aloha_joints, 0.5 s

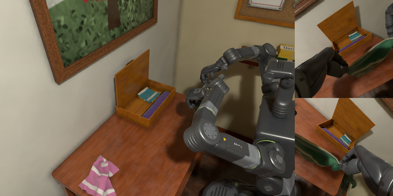R joints 150 61 -110 124 94 -76 59, 433 -219 243, -1 5 -100, 100 7 -1, 0, tips 15 38 124, 21 50 126, 4 48 125, -12 47 122, -28 49 110. L joints 132 28 -90 118 83 -77 92, 434 -7 244, 4 -20 -98, -99 11 -6, 0, tips 15 -34 124, 21 -47 124, 4 -45 125, -13 -47 121, -28 -49 109. Torso joints 183. Camera 237 894 982, 37 -69 -62, -88 -47 0
[2.305, 0.493, -1.567, 2.065, 1.442, -1.349, 1.607, 0.00, 0.015, -0.034, 0.124, 0.021, -0.047, 0.124, 0.004, -0.045, 0.125, -0.013, -0.047, 0.121, -0.028, -0.049, 0.109, 2.624, 1.072, -1.918, 2.167, 1.641, -1.330, 1.038, 0.00, 0.015, 0.038, 0.124, 0.021, 0.050, 0.126, 0.004, 0.048, 0.125, -0.012, 0.047, 0.122, -0.028, 0.049, 0.110, 0.183]

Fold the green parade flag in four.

[2.304, 0.500, -1.566, 2.068, 1.443, -1.348, 1.603, 0.00, 0.017, -0.052, 0.118, 0.020, -0.039, 0.121, 0.005, -0.042, 0.123, -0.012, -0.047, 0.122, -0.027, -0.049, 0.109, 2.623, 1.070, -1.918, 2.168, 1.640, -1.329, 1.041, 0.00, 0.017, 0.057, 0.116, 0.020, 0.038, 0.120, 0.005, 0.043, 0.122, -0.012, 0.048, 0.122, -0.028, 0.049, 0.110, 0.183]
